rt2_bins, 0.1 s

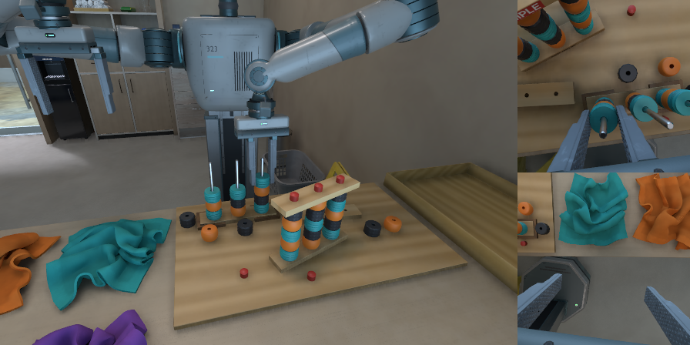R 434 -358 312, 0 0 -100, 0 -100 0, 128. L 479 67 128, 14 1 -99, 14 -99 0, 39. Base. Camera 1102 -14 495, -87 10 -48, 11 99 2

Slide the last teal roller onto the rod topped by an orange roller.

0 128 128 128 128 128 128 0 128 128 127 128 128 128 143 128 128 128
